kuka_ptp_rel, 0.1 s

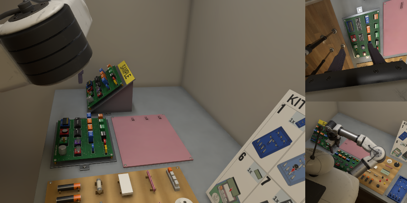R joints 40 109 -72 121 -64 95 5, 581 162 1036, 0 0 -100, 99 -17 0, 60. Torso joints 606. Camera 496 -552 1293, 41 81 -41, 91 -42 7

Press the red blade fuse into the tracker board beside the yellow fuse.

PTP_REL {A1 -0.08, A2 0.11, A3 0.16, A4 -0.02, A5 0.17, A6 0.09, A7 0.14}
